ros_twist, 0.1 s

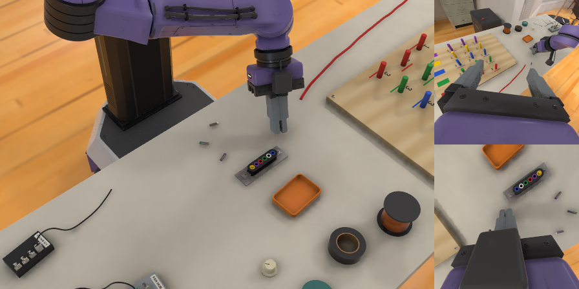R 578 -110 829, 44 -21 -88, -42 -91 0, 4. L 488 224 1026, 65 -58 -50, -67 -74 -1, 94. Camera 1008 -647 1606, -47 42 -78, 65 76 2

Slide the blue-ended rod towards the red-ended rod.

right_twist: {linear: {x: -0.083, y: -0.022, z: -0.016}, angular: {x: 0.02, y: -0.05, z: -0.67}}
right_gripper: {position: 0.000}
left_twist: {linear: {x: 0.000, y: 0.000, z: 0.000}, angular: {x: 0.00, y: 0.00, z: 0.00}}
left_gripper: {position: 0.094}
